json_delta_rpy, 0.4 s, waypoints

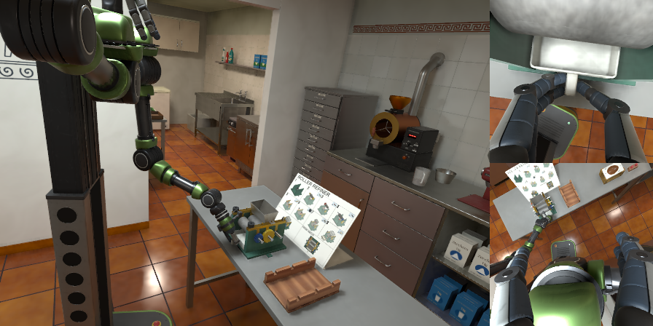R 179 -247 1694, 43 0 -90, -2 -100 -1, 126, tips 0 -75 146, 12 74 147, -12 74 147. L 502 22 872, 39 21 -90, 39 -92 -5, 13, tips 0 15 145, 12 -15 147, -12 -16 146. Base. Camera 285 -1094 1666, 19 92 -34, 98 -16 10

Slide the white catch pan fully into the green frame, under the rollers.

{"right": {"position": {"x": 1.9, "y": 0.3, "z": -0.1}}, "left": {"position": {"x": -12.4, "y": -5.3, "z": 13.9}, "rotation": {"roll": 0.1, "pitch": 0.0, "yaw": 0.0}, "grip": 0.27, "thumb": {"thumb_x": 0.0, "thumb_y": 11.6, "thumb_z": 0.9}, "index": {"index_x": 0.0, "index_y": -9.5, "index_z": -1.3}, "middle": {"middle_x": 0.0, "middle_y": -9.4, "middle_z": -0.3}}, "base": {"forward": -0.6, "left": -0.1, "turn_left": 0.0}}
